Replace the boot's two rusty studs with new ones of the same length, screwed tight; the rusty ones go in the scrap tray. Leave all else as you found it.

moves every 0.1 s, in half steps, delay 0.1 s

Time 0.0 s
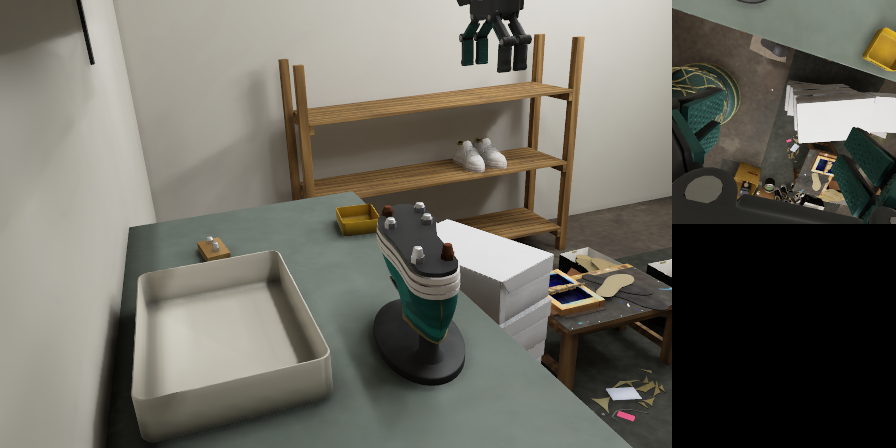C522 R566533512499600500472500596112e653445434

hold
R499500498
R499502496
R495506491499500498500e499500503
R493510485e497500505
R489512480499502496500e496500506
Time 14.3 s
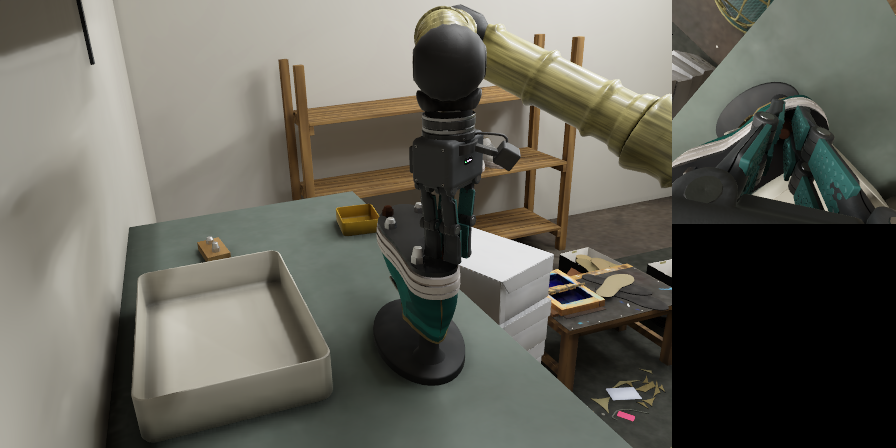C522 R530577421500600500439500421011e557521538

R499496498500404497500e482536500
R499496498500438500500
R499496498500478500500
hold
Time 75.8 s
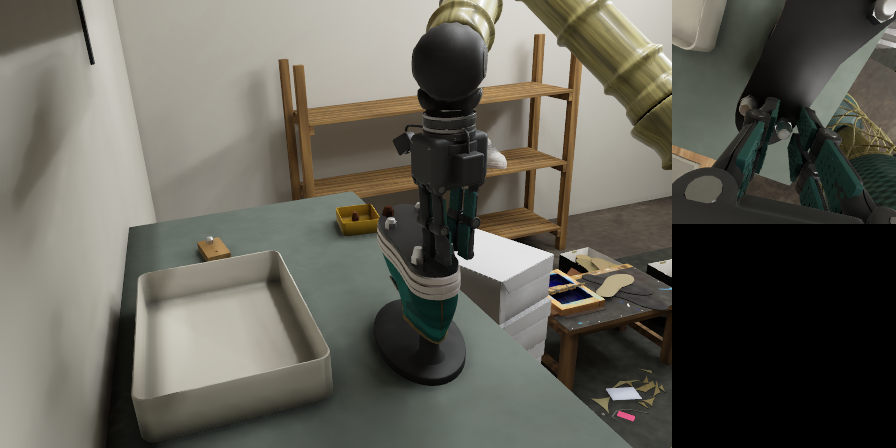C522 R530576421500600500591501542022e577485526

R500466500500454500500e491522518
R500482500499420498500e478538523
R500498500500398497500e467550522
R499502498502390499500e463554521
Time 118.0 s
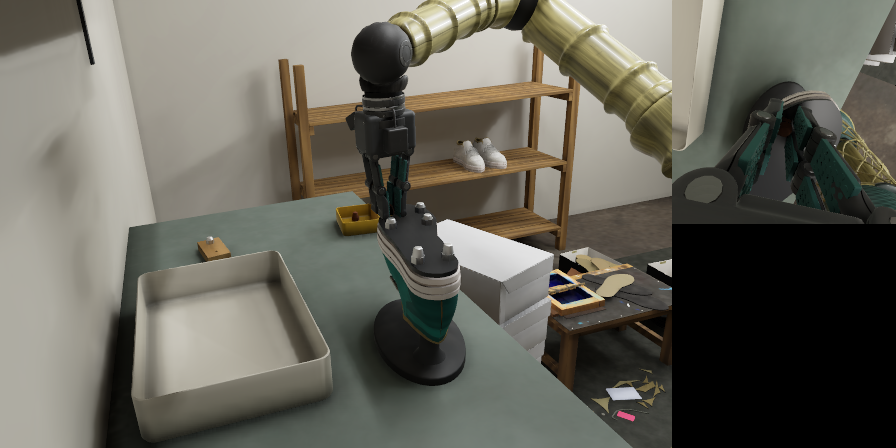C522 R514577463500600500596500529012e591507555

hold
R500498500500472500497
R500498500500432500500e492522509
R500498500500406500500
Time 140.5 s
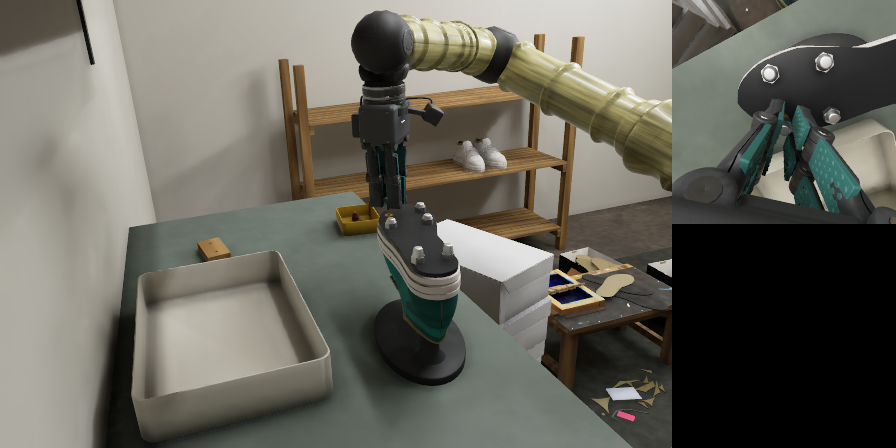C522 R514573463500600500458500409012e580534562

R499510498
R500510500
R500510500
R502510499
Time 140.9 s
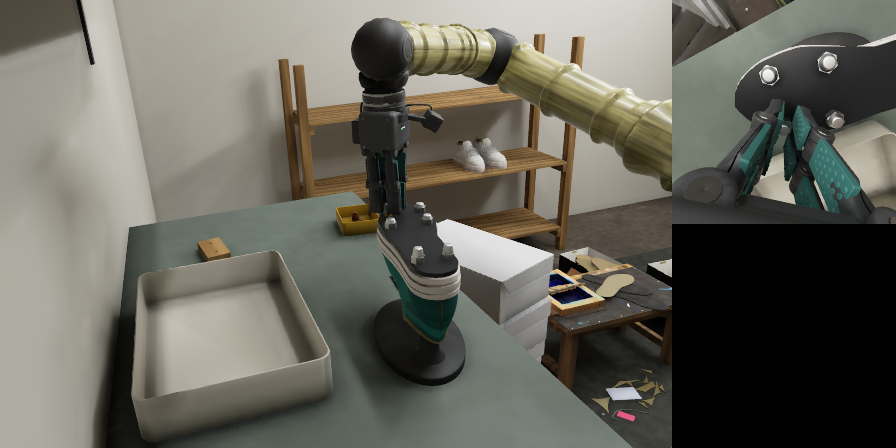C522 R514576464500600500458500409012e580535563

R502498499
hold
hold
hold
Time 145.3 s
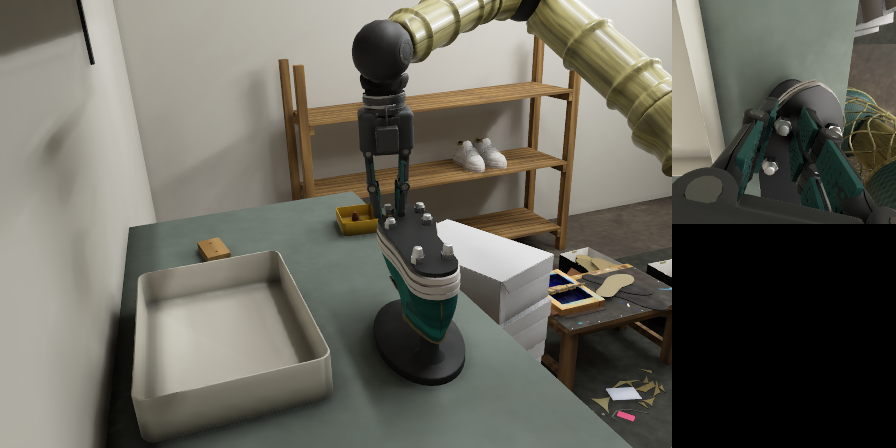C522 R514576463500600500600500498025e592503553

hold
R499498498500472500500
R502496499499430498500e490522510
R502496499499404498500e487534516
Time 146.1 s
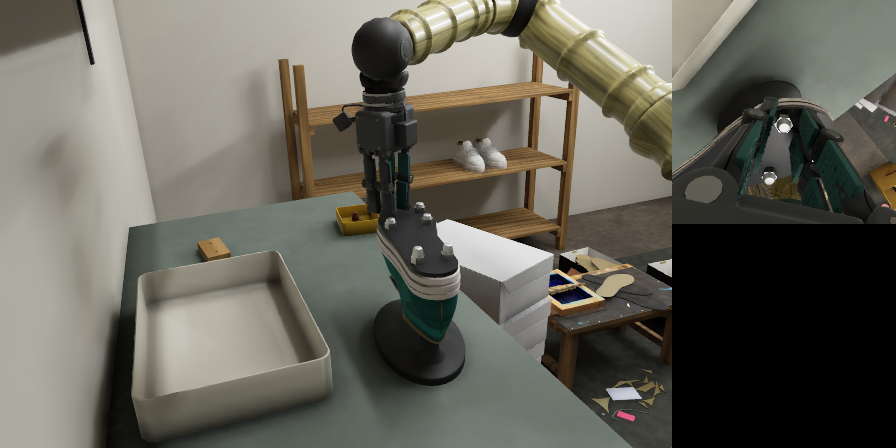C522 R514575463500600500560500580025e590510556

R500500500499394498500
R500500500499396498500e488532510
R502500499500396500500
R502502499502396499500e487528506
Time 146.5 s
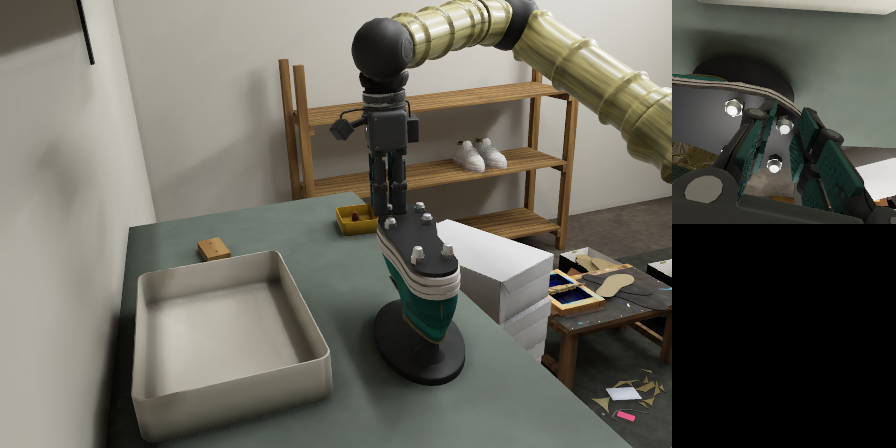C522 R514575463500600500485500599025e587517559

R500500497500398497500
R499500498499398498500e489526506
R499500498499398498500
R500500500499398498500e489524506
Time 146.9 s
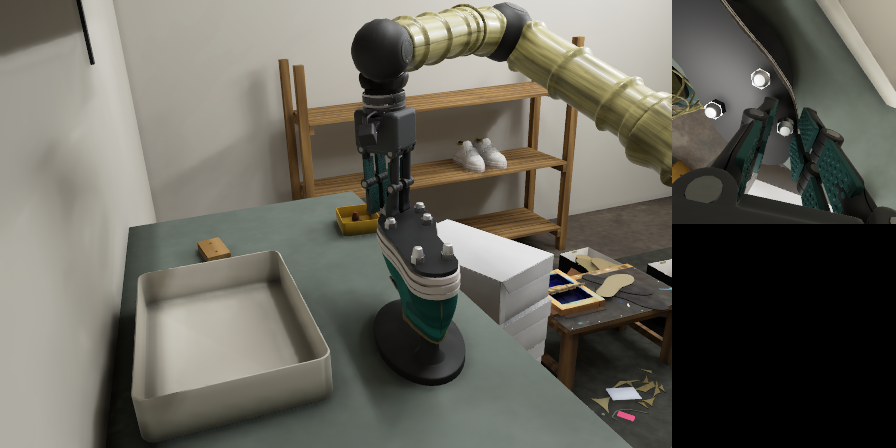C522 R514576463500600500420500560025e584522560

R502500499499398498500
R502500499500396500500e489528506
R500500500500396500500
R499502498499396498500
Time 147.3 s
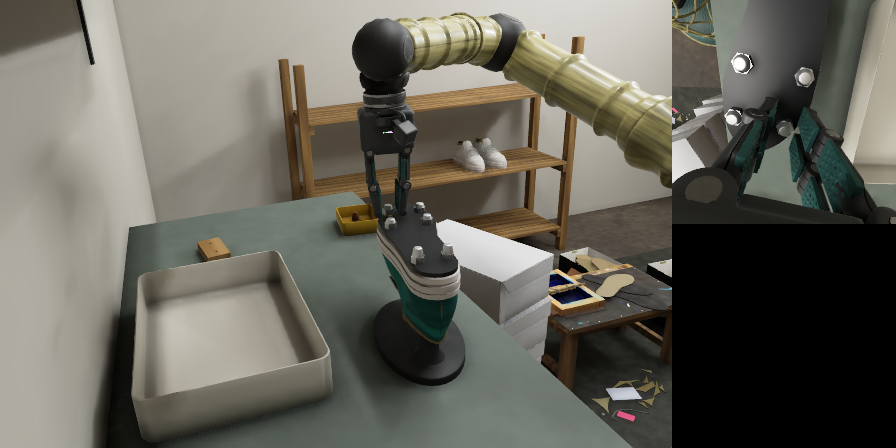C522 R515576463500600501401500487025e582528561

R500500497499396498500e491520502
R502500499499396498500
R500500500499398498500e491520502
R500500500500398500500
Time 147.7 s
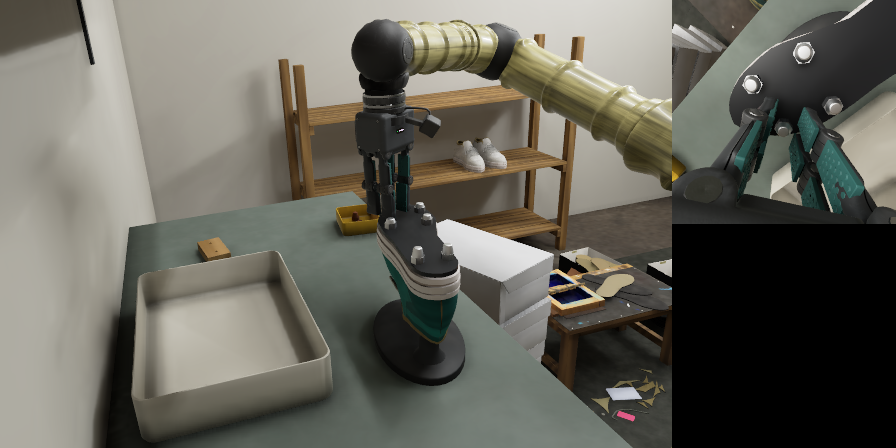C522 R514576463501600500439500421025e581532562

R500500497500396500500e491520502
R502502499499396498500
R500500500499402498500e491522502
R500500500500408500500
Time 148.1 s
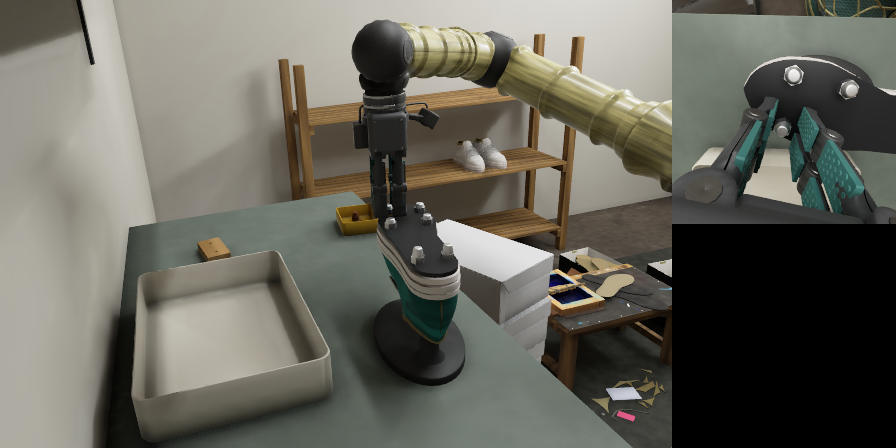C522 R514576463500600500511500401025e579536563

R499500498500434500485
R500500497500470500500
hold
hold
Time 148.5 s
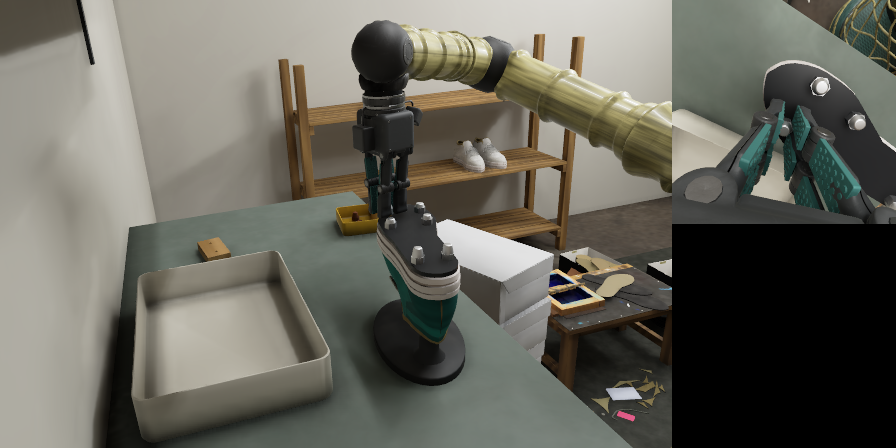C522 R514576464500600500549500413012e578538563

R503498497500522500500e499502498
R503498497500560500497
R503498497500588500500e504488499
R502498496500600500500
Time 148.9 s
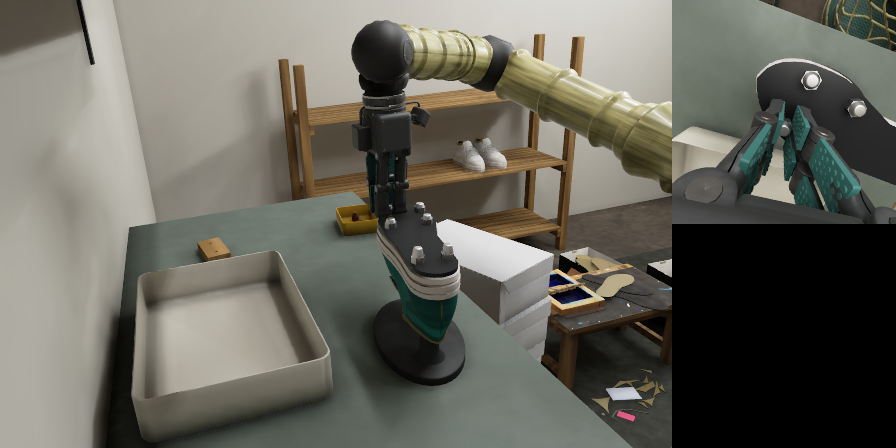C522 R514576464500600500522500402012e578538563

R502498496500606500500
R502498496501606502500e507478496
R502498496501606502500
R500498497500606500500e507480496
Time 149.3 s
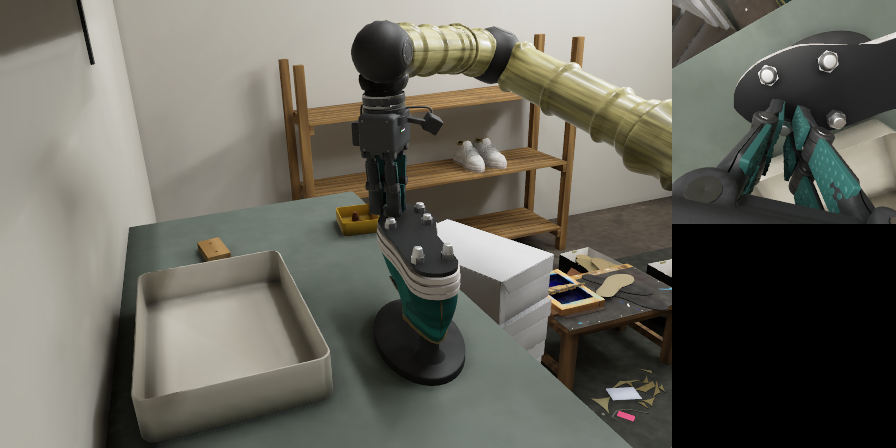C522 R514576464500600500448500415012e580534562

R500498497500606500500
R500498497501606502500e507480496
R500498497501606502500
R500498497501604502500e507480496
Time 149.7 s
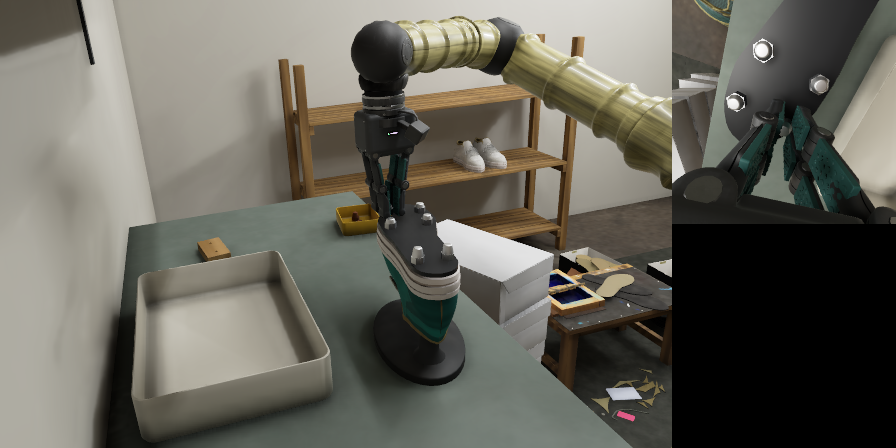C522 R514576464500600500403500476012e582529562

R500498497501602502500
R500498497501604502500e507480496
R500498497501604502500
R500498497501604502500
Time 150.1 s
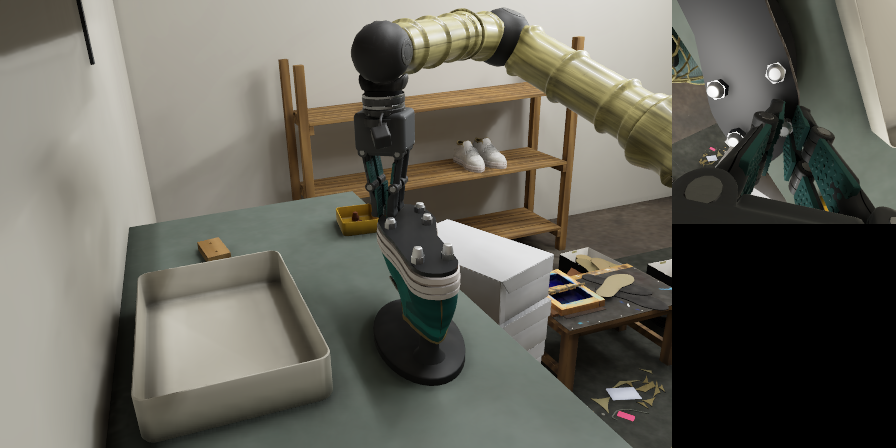C522 R514576464500600500414500552012e584525561

R500498497501604502500e511474494
R500498497501604502500
R500498497501602502500e508478494
R500498497501604502500
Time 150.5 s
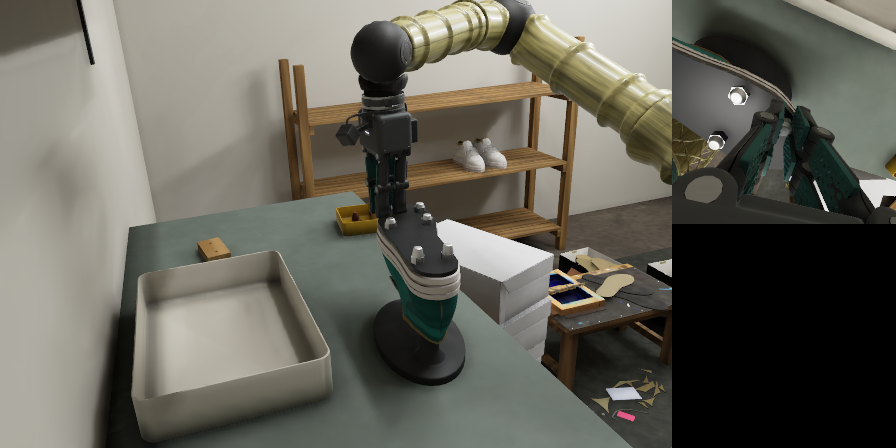C522 R514576464500600501475500597012e586519559

R500498497501604502500e511476494
R500498497501606502500
R500498497501606502500e512472490
R500498497501608502500
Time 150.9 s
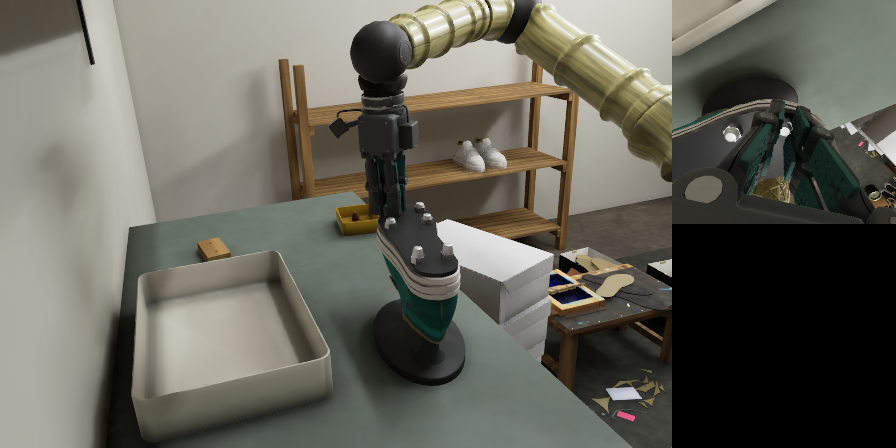C522 R514576464501600500552499586012e588513557

R500498497501608502500e514468489
R500498497501608502500
R500498497501606502500e514466486
R500498497501576502500
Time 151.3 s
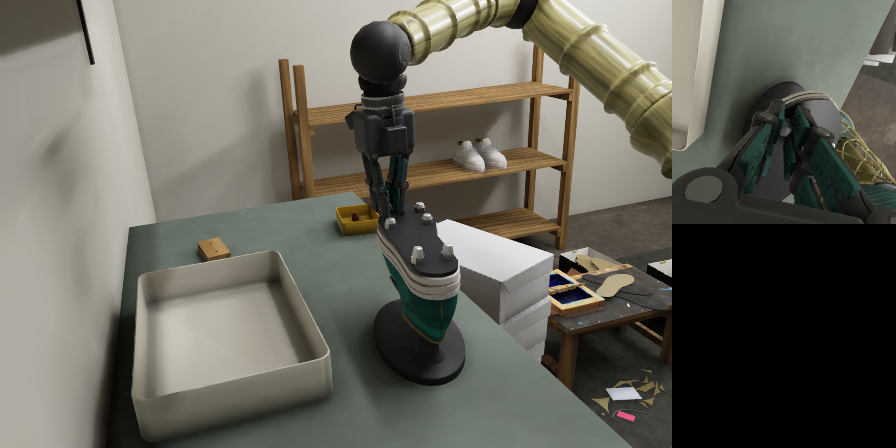C522 R514576464501600500598499522012e591506554

R500498497501532502500
hold
hold
R500498497500498500513
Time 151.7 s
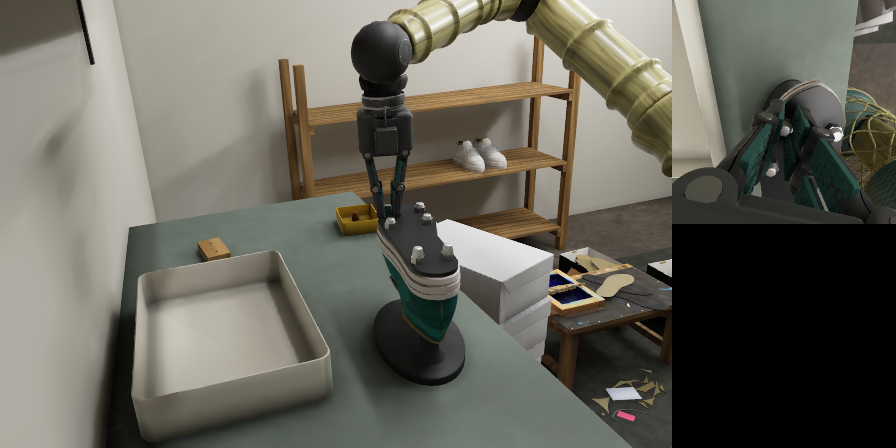C522 R514576464500600500600500497012e592503553

hold
hold
hold
R500500500500486500500
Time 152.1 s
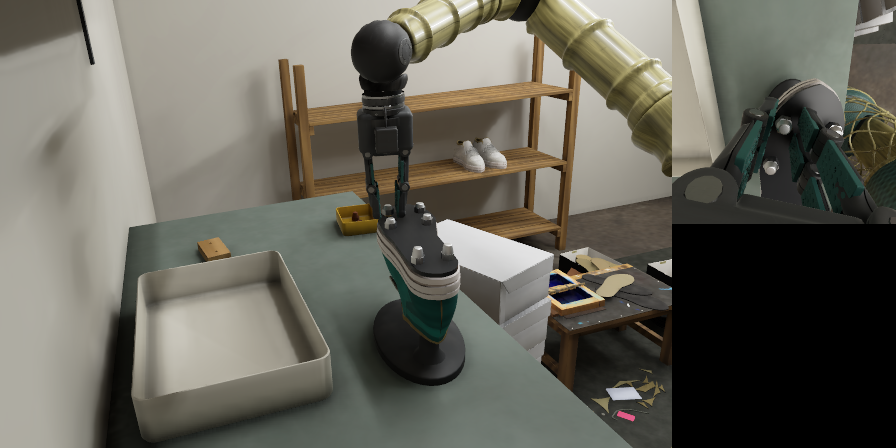C522 R514576463500600500600500498025e592503553

R500500500500446500500e492522512
R500500500499408498500
R500500500499394498500e486536517
R502500499499392498500
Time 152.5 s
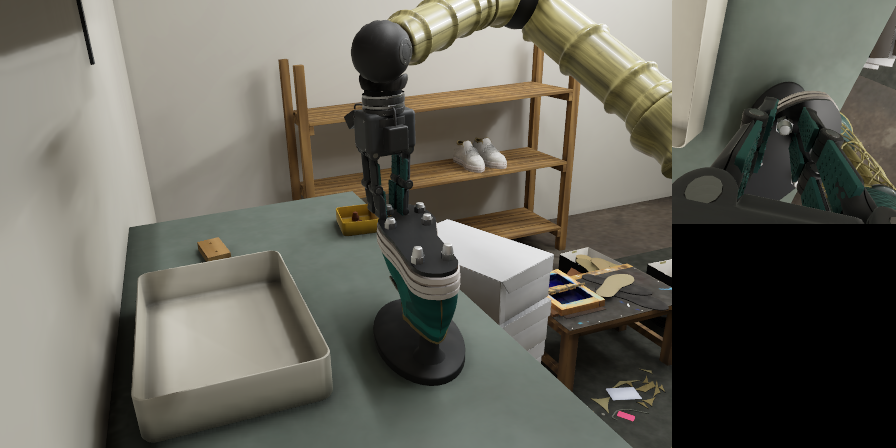C522 R514576463500600500590499544025e591506554

R502500499499392498500e486536514
R500498497499392498500
R499500498499394498500e488532510
R500500500500396500500
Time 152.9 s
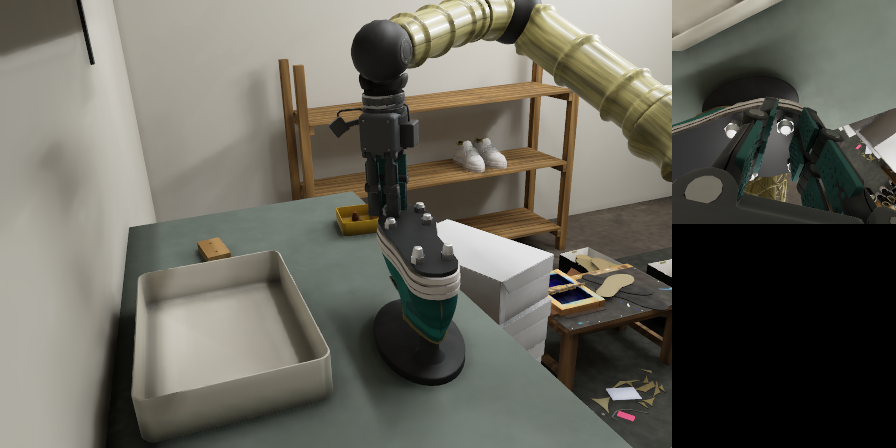C522 R514576463500600500530500596025e588514558

R500500500500398500500e489528509
R502498499499396498500
R500500497499398498500e488526507
R500500500500398500500
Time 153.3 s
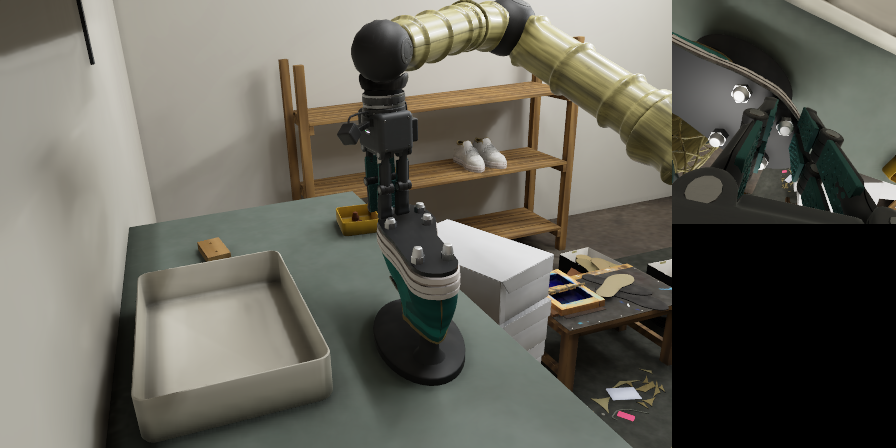C522 R514576463500600500454500589025e586520559

R500500500500396500500e489526506
R502500499499396498500
R500500500500398497500e490524503
R500500500500396500500
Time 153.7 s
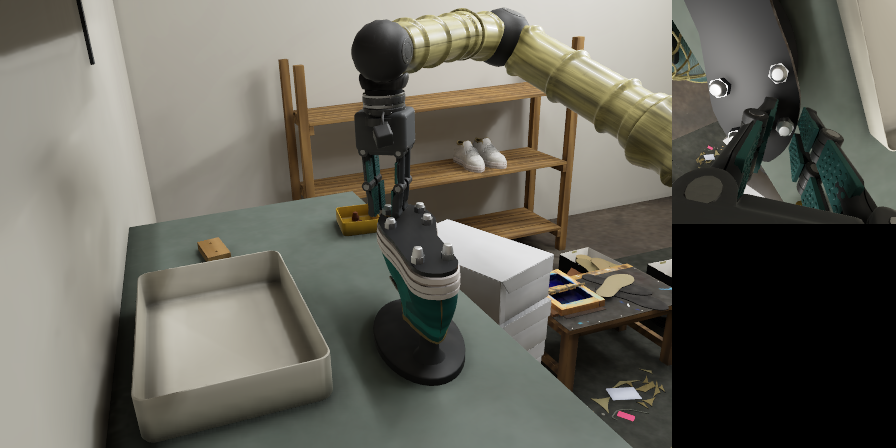C522 R514576463500600500405500531025e584525561

R500500497500396500500e490524503
R502498499499396498500
R499500498499398498500e490522503
R500500497499396498500
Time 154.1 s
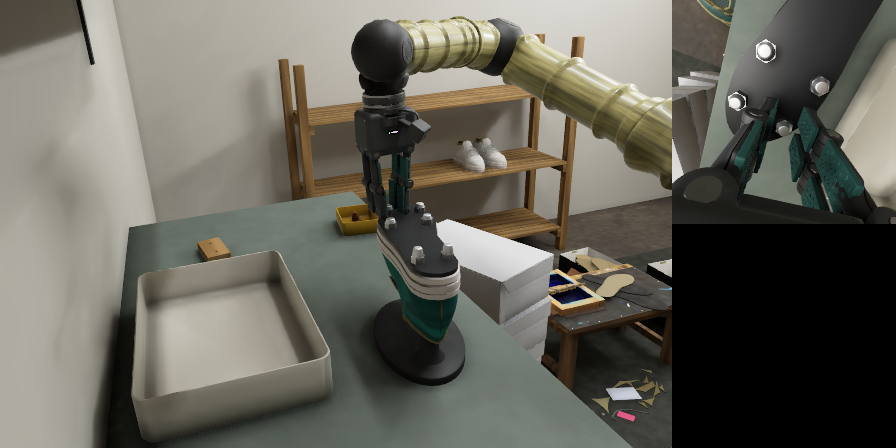C522 R514576463500600500411500455025e582530562

R502500499500398500500e491520502
R502500499500396500500
R500498500499398498500e491522502
R500500500500398497500
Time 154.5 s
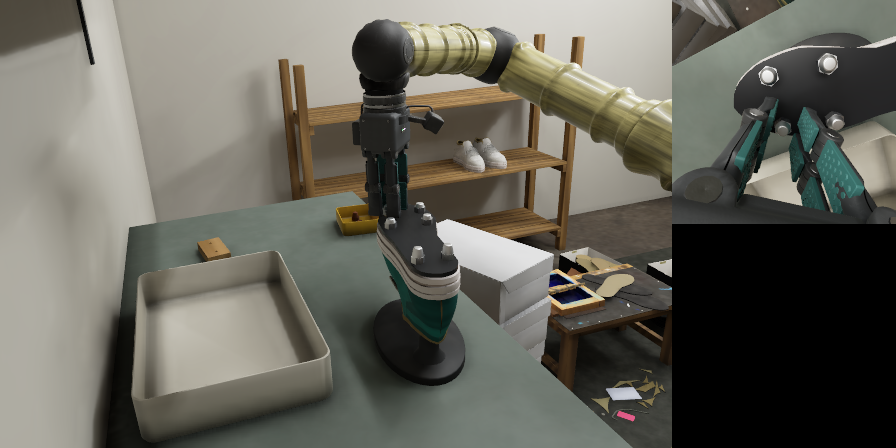C522 R514576463500600500468500405025e580534562

R500500500500398500500e493518501
R500500497500406500500
R502498499499424498485e493516501
R502500499499458498500
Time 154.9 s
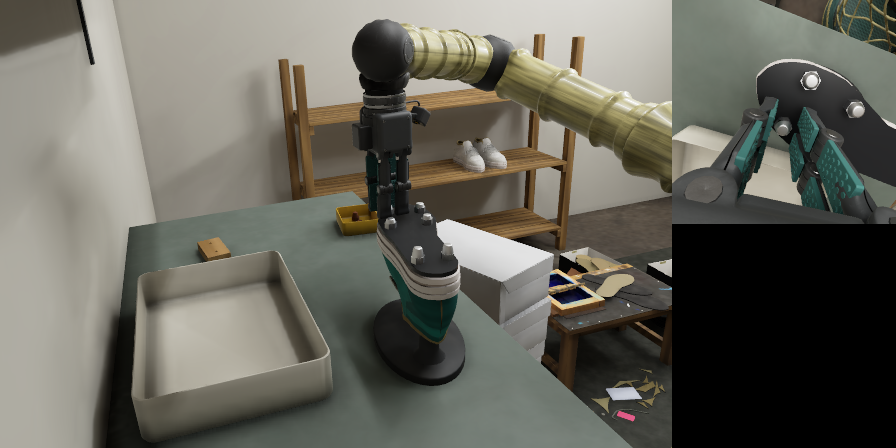C522 R514576463500600500538500408025e578538563

R500500500500488500500
hold
R500500497500512500500
R500500497500548500500
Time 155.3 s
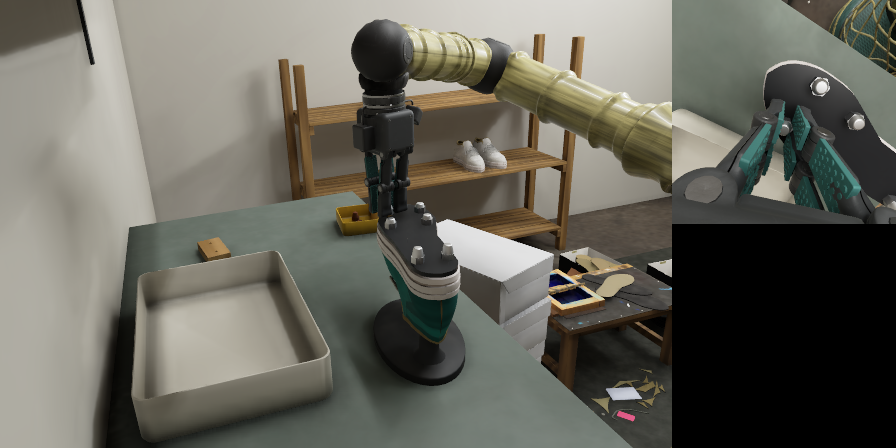C522 R514576464500600500548500412012e578539563

R500500497501582502497e504488499
R500500497501598502500
R500498497500604500500
R500498497500604500500e509478498
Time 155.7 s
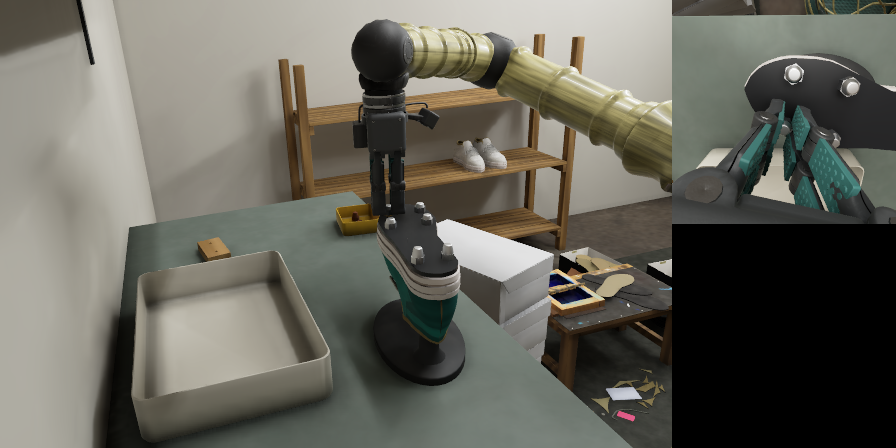C522 R514576464500600500489500401012e579537563

R500498497501604502500e506484498
R500498497501604502500
R500498497501602502500e509480498
R500498497501604502500
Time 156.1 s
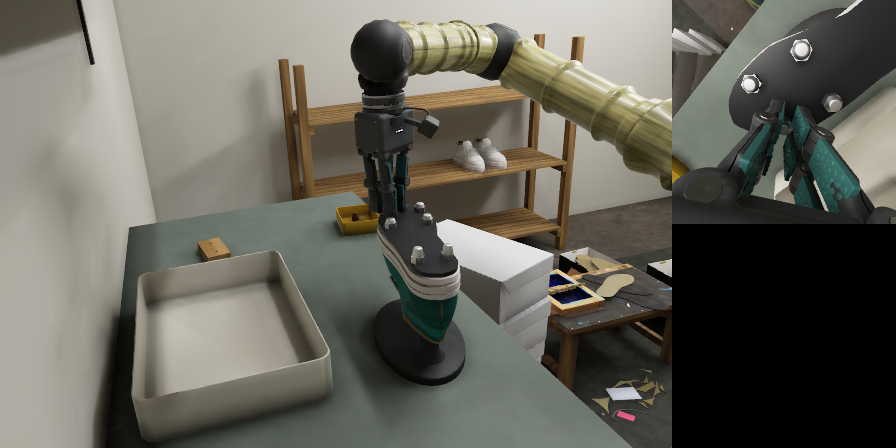C522 R514576464500600500422500437012e581532562

R500498497501602502500e507480496
R500498497501604502500
R500498497501604502500e507480496
R500498497501604502500
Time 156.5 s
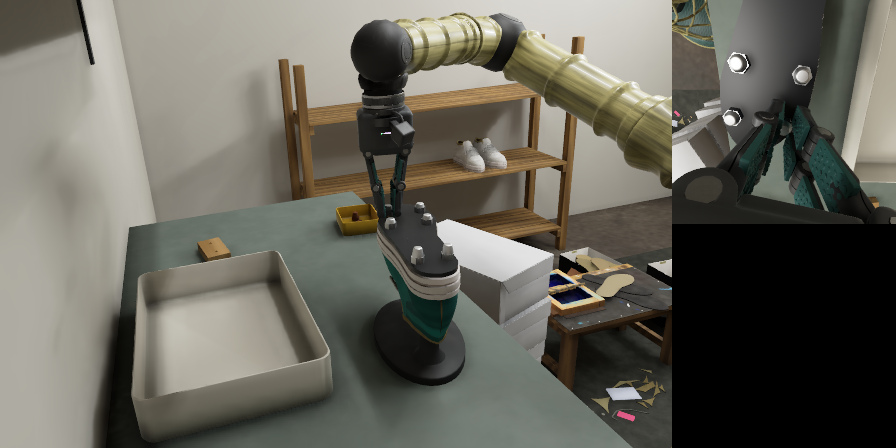C522 R514576464500600500400500510012e583527561

R500498497501602502500e509476495
R500498497501604502500
R500498497501604502500e509478495
R500498497501602502500
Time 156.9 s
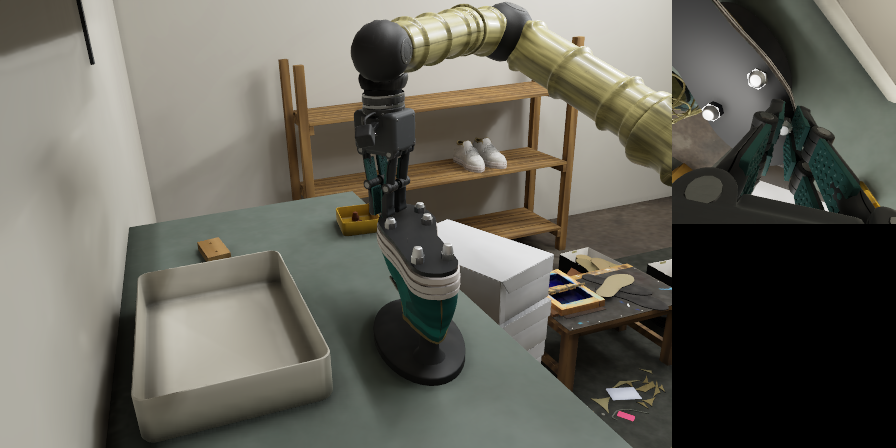C522 R514576464500600500436500577012e585522560

R500498497501602502500e508476494
R500498497501604502500
R500498497501604502500e511474491
R500498497501604502500
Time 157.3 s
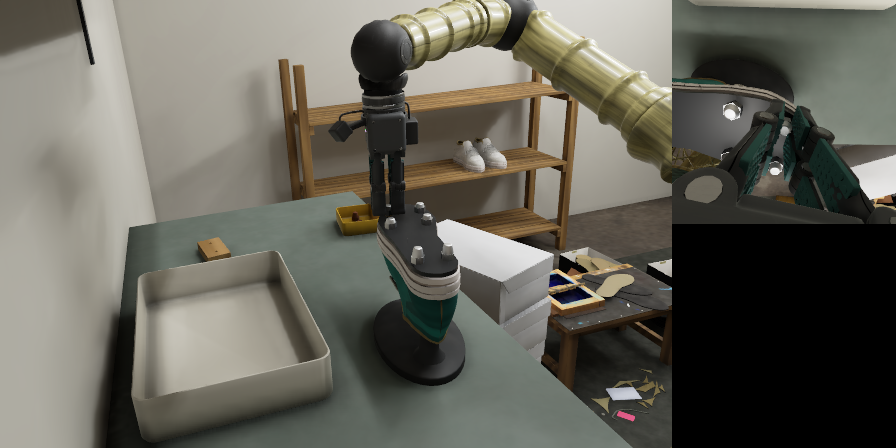C522 R514576464500600500508500600012e587517559

R500498497501606502500e511472491
R500498497501608502500
R500498497501610502500e511470488
R500498497501608502500
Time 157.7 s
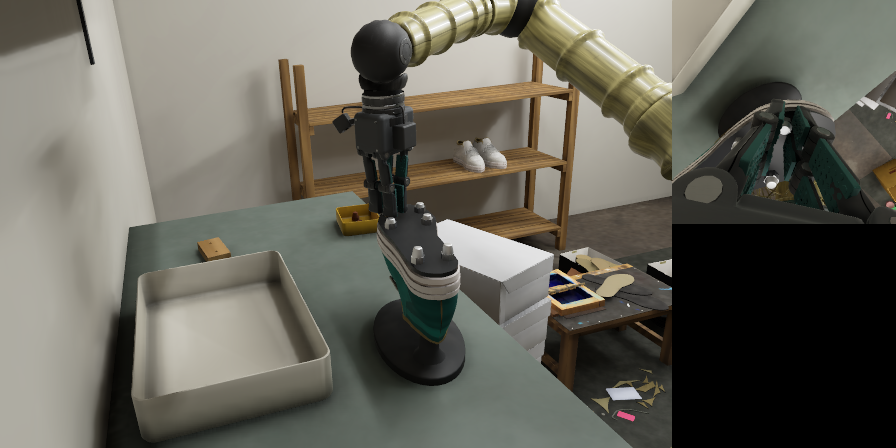C522 R514576464501600500578499563012e589510556

R500498497501606502500e514468486
R500498497501586502500
R500498497500546500500
hold
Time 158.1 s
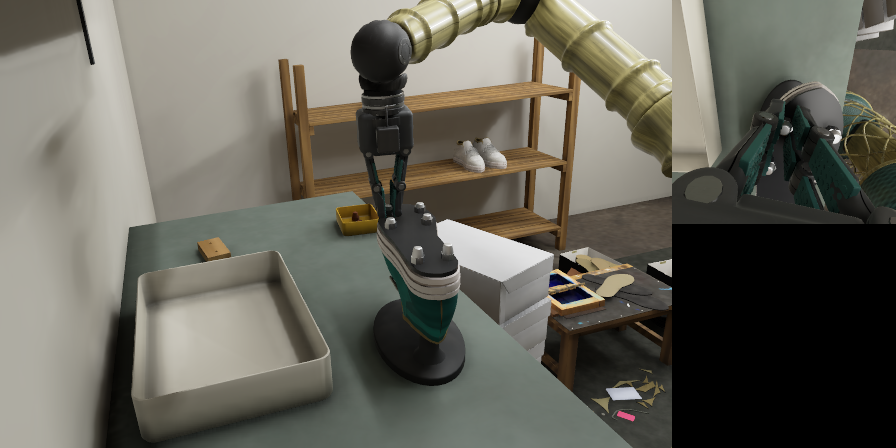C522 R514576464501600500600499500012e592504553

hold
R500498497501498502513
hold
hold
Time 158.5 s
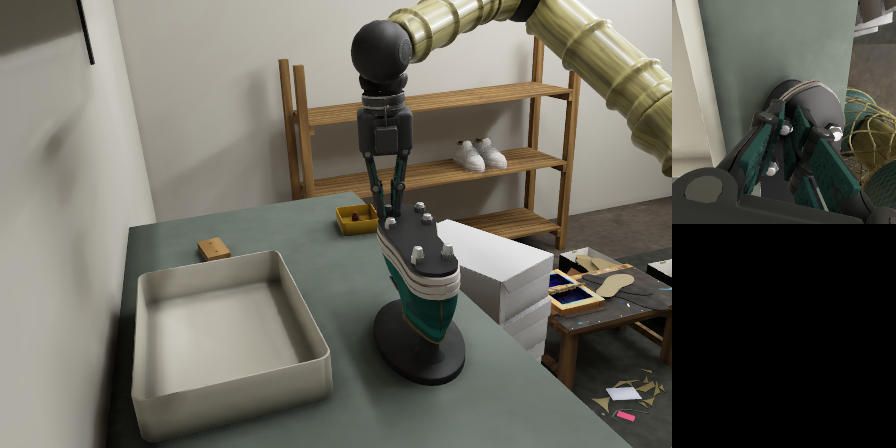C522 R514576464500600501600500498012e592503553

hold
hold
hold
R500500500500494500500
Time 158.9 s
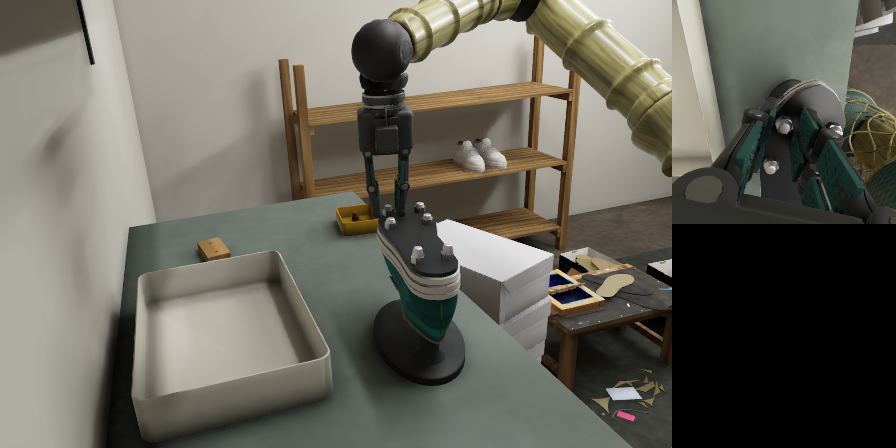C522 R514576463500600501600500498025e592503553

R500500500499460498500e493520511
R500500500499418498500
R500500500499396498500e486536517
R502500499499392498500
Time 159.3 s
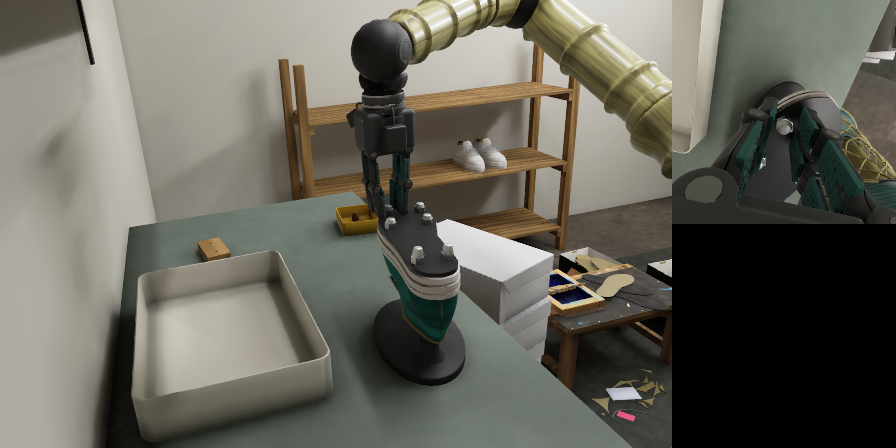C522 R514576463500600500592500538025e591506554

R500500500499392498500e486534514
R499500498499392498500
R499500498499394498500e488532510
R502500499500394500500
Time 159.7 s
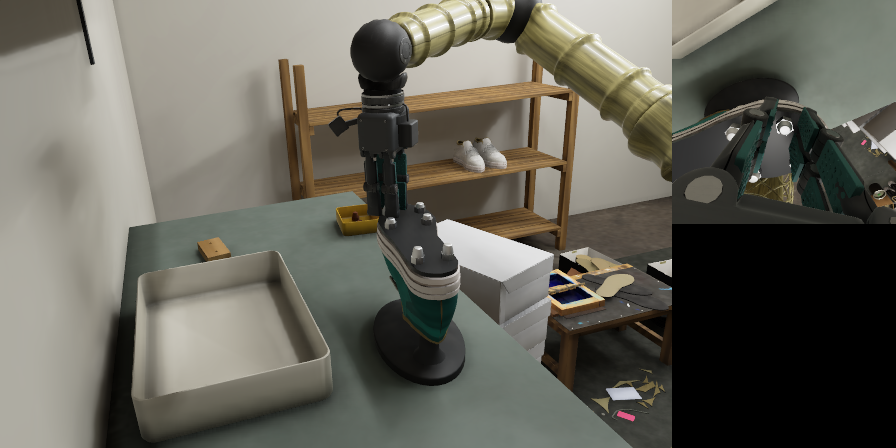C522 R514576463501600500536500593025e588513557

R502500499500396500500e489528509
R502500499499398498500
R499500498499398498500e488528507
R500500500500396500500
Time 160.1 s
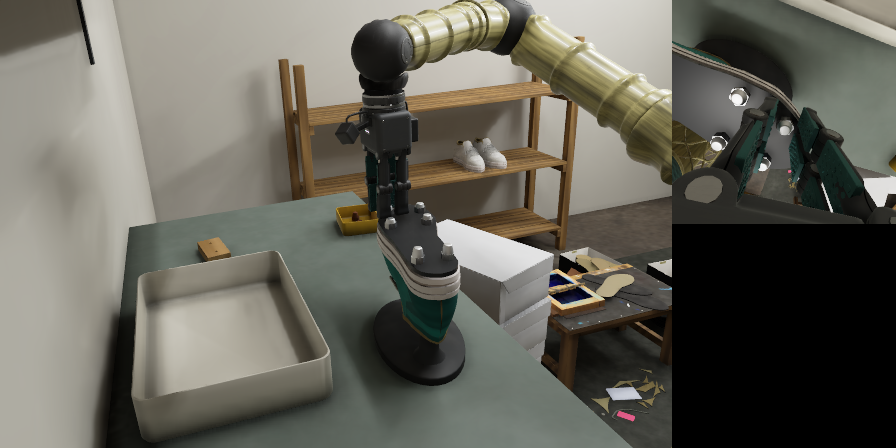C522 R514576463500600500460500592025e586519559

R502500499500396500500e489526506
R502498499499396498500
R500500500500398497500e488524505
R500500500499396498500
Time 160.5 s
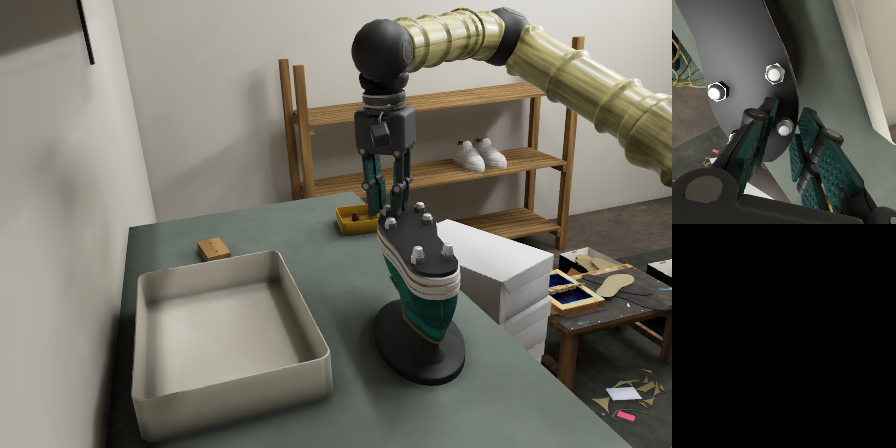C522 R514576464500600500407500536025e584525561

R500500497499398498500e490522503
R502500499500398500500
R500500497500396500500e490524503
R500500497499396498500
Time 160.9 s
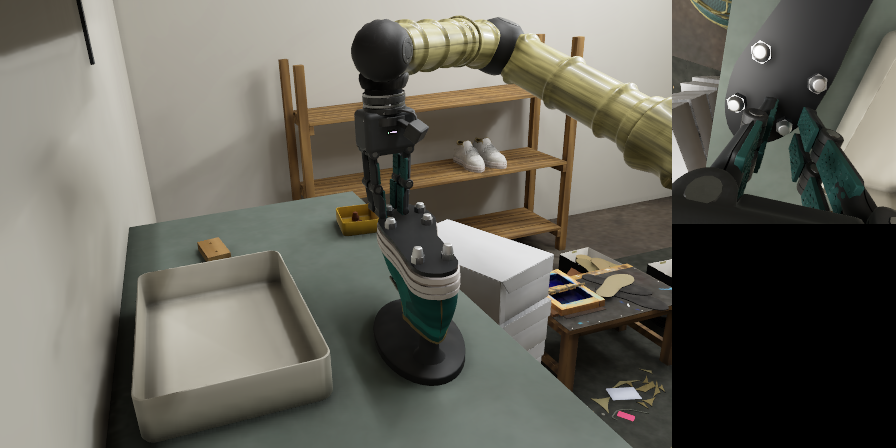C522 R514576463500600500408500461025e582529562

R500500500499396498500
R500500500500398500500e493520504
R502498499500396500500
R500500500499398498500e491522502
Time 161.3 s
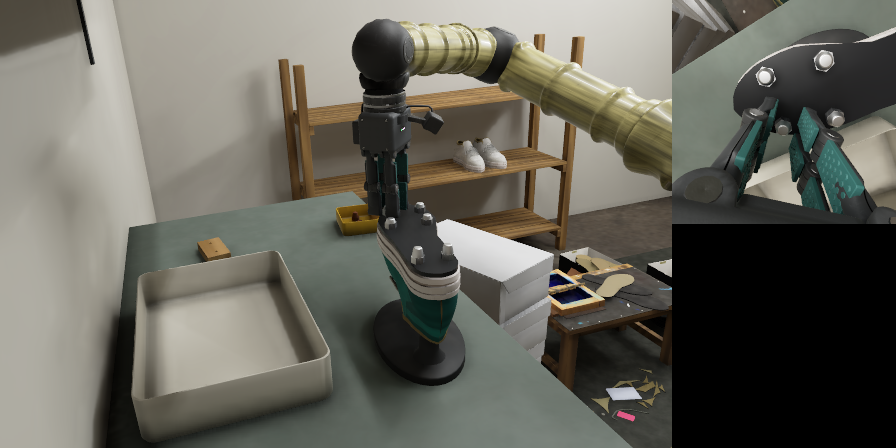C522 R514576463500600500462500408025e580534562

R500500500499398498500
R500502500499404498500e492520499
R502500499500416500485
R502500499500448500500
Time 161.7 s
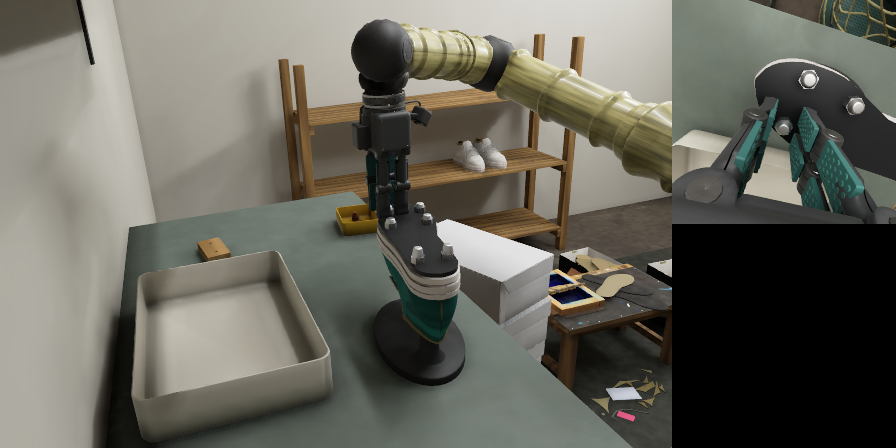C522 R514576464500600500534500406025e578538563

R502498499500480500500
R500498497
R500498497502504499500
R500498497500536500497e499498498
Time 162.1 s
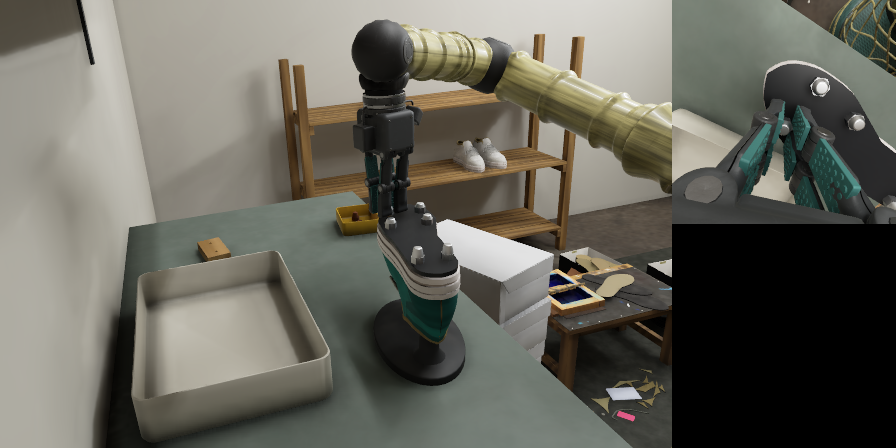C522 R514576464500600500548500412012e578539563

R500498497501574502500
R500498497501596502500e504486499
R500498497501602502500
R500498497500604500500
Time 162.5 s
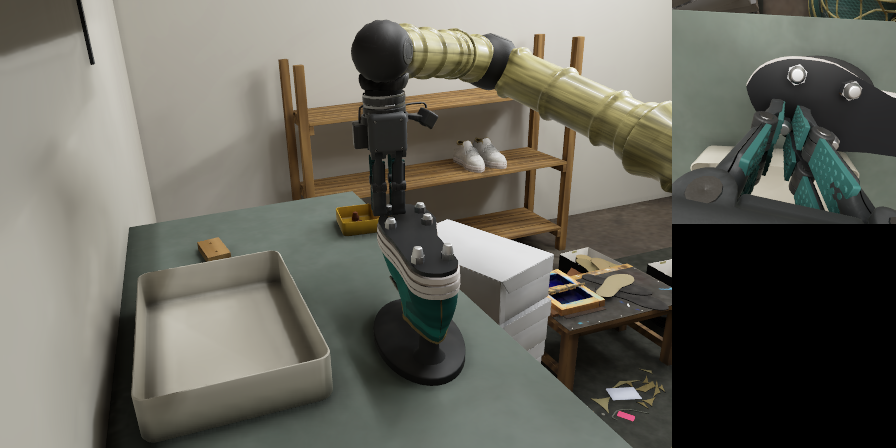C522 R514576464500600501495501400012e578537563

R500498497501602502500e509478498
R500498497501604502500
R500498497501604502500e507484499
R500498497501604502500
